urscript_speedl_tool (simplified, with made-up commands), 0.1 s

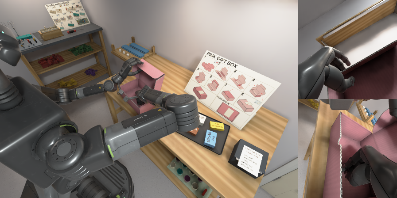R -62 694 634, -2 100 7, -28 -7 96, 0, tips 11 45 120, 23 47 125, 1 53 124, -13 51 122, -27 53 110. L -51 503 767, 85 14 51, -11 99 -7, 27, tips 15 -25 123, 21 -71 125, 1 -61 121, -13 -70 122, -28 -73 109. Base. Camera 1530, 0 72 70, 100 0 0

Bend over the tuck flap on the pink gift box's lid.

right: speedl(in_tool([0.000, 0.000, 0.000, 0.00, 0.00, 0.00]), a=5)
right: rq_move(255)
right: set_thumb([0.000, 0.000, 0.000])
right: set_index([0.000, 0.000, 0.000])
right: set_middle([0.002, -0.010, 0.001])
right: set_ring([0.000, 0.000, 0.000])
right: set_little([0.000, 0.000, 0.000])
left: speedl(in_tool([0.010, -0.048, -0.068, -0.32, -0.02, -0.03]), a=5)
left: rq_move(171)
left: set_thumb([0.000, 0.000, 0.000])
left: set_index([0.000, 0.000, 0.000])
left: set_middle([0.001, -0.018, 0.000])
left: set_ring([0.000, 0.000, 0.000])
left: set_little([0.000, 0.000, 0.000])
set_base([0.000, 0.000, 0.00])
